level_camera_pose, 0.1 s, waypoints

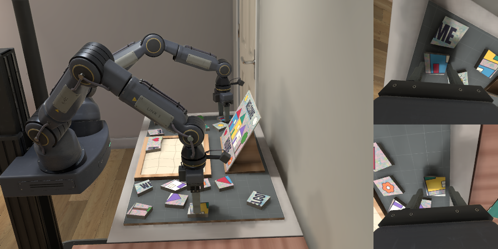R -10 651 951, 0 100 0, -1 0 -100, 66. L 128 668 1626, 0 100 0, 29 0 -96, 56. Base. Camera 697, -2 39 92, 100 6 0
R498663488500600500499500400066 L532667657500600500529500404056 B500500500

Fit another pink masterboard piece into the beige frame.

L532664656500600500529500404054
